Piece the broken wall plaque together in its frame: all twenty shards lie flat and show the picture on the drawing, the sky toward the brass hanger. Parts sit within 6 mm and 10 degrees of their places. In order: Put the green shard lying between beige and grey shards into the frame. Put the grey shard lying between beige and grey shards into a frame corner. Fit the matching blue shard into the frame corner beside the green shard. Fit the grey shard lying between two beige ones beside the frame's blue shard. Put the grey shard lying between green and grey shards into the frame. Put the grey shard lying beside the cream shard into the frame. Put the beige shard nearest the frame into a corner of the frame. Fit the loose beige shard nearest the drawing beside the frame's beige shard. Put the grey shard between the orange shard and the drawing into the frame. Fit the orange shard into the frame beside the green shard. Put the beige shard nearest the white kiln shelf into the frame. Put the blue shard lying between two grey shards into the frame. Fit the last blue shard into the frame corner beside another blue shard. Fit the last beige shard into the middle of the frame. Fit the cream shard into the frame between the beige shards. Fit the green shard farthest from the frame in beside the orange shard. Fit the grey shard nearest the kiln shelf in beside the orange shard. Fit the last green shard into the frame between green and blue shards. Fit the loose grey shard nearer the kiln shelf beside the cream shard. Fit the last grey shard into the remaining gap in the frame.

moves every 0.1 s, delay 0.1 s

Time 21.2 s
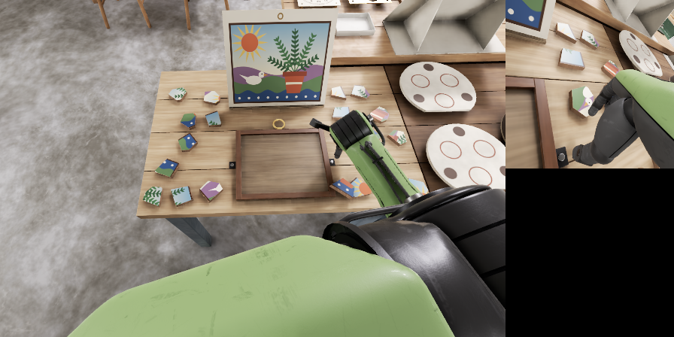C563 R568657344504600493562503578031t515515625i515578626m506544575r490540566e587617264 E483564

R489499475498497502500
R491499481498498501500
R495499489499499501500
hold
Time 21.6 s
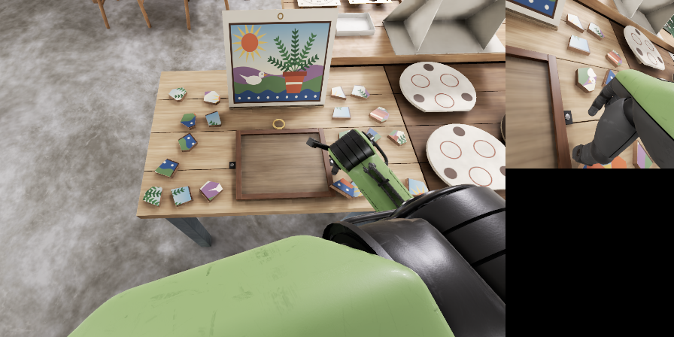C563 R563656332502600490558507581031t515515625i515578626m506544575r490540566e589616255 E483564

hold
hold
hold
B499500500
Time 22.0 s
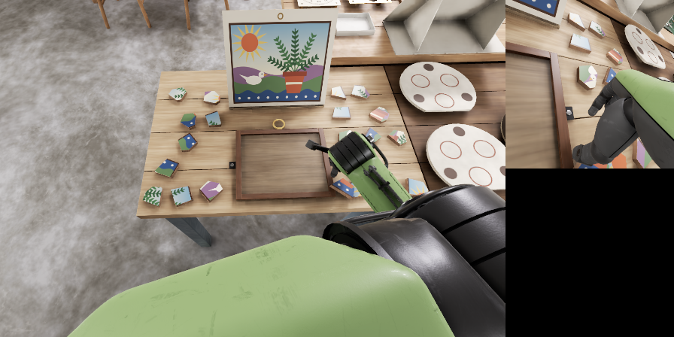C563 R563656331502599490558507581031t515515625i515578626m506544575r490540566e589616254 E483564

B490500501
B476500502
B465500503
B464500502
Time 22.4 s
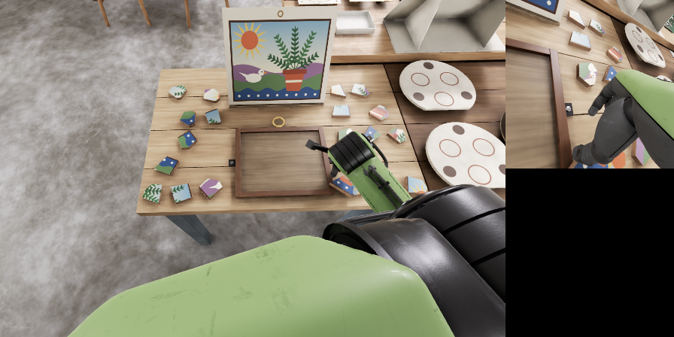C564 R563656331502599489558507581031t515515625i515578626m506544575r490540566e590616253 E483564

B475500502
hold
hold
hold
